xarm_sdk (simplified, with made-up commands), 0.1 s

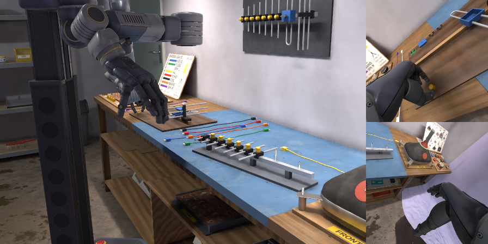R 291 -459 264, 0 0 -100, 94 -34 0, 96, tips 15 -12 123, 21 106 124, 4 106 125, -13 107 122, -28 104 102. L 42 639 37, 4 2 -100, -84 -55 -4, 15, tips 15 -26 124, 15 -67 126, 7 -44 74, -10 -40 66, -21 -40 59. Base. Camera 464 -1270 452, -9 97 -24, 100 9 -4
right.set_servo_cartesian([291.1, -459.2, 264.2, -179.8, -0.1, 70.2])
right.set_gripper_position(850)
right.move_thumb(15.0, -12.0, 123.1)
right.move_index(21.1, 105.7, 124.2)
right.move_middle(4.0, 106.3, 125.3)
right.move_ring(-12.5, 106.7, 121.6)
right.move_little(-28.1, 104.4, 102.2)
left.set_servo_cartesian([42.3, 638.9, 37.0, -177.6, -0.2, -56.8])
left.set_gripper_position(131)
left.move_thumb(15.1, -25.9, 124.2)
left.move_index(15.2, -67.2, 125.7)
left.move_middle(6.6, -44.1, 73.5)
left.move_ring(-10.0, -40.4, 66.1)
left.move_little(-21.1, -39.5, 59.3)
base.move(0.0, 0.0, 0.0)

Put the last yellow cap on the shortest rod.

right.set_servo_cartesian([291.1, -459.1, 264.2, -179.8, -0.1, 70.2])
left.set_servo_cartesian([43.1, 638.3, 25.5, -177.6, -0.1, -56.8])
left.set_gripper_position(130)
left.move_thumb(15.0, -26.0, 124.2)
left.move_index(15.7, -67.6, 125.7)
left.move_middle(6.6, -44.1, 73.7)
left.move_little(-20.8, -39.5, 59.4)
